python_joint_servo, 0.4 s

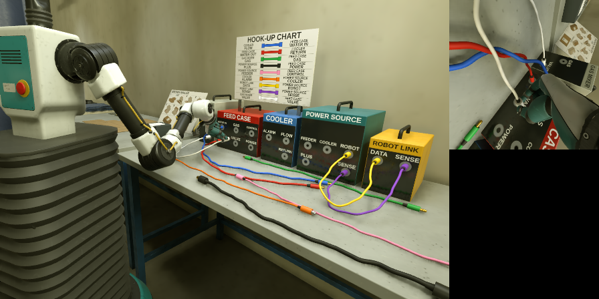R joints 15 24 107 16 -68 -72, 554 -398 89, 52 -64 -56, 58 75 -31, 2, tips 15 35 124, 16 59 125, 6 45 62, -10 43 55, -22 42 51. Torso joints 319. Base. Camera -579 -805 377, 91 32 -28, 34 -94 3
arm.servo_j([0.265, 0.416, 1.873, 0.284, -1.189, -1.250])
arm.gripper.move(0.002)
arm.move_thumb(0.015, 0.035, 0.124)
arm.move_index(0.016, 0.059, 0.125)
arm.move_middle(0.006, 0.045, 0.062)
arm.move_ring(-0.010, 0.043, 0.055)
arm.move_little(-0.022, 0.042, 0.051)
torso.move(0.319)
base.move(0.000, 0.000, 0.000)

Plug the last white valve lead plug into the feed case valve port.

arm.servo_j([0.387, 0.453, 1.647, 0.538, -1.204, -1.507])
arm.gripper.move(0.000)
arm.move_thumb(0.020, 0.068, 0.108)
arm.move_index(0.023, 0.026, 0.107)
arm.move_little(-0.021, 0.041, 0.051)
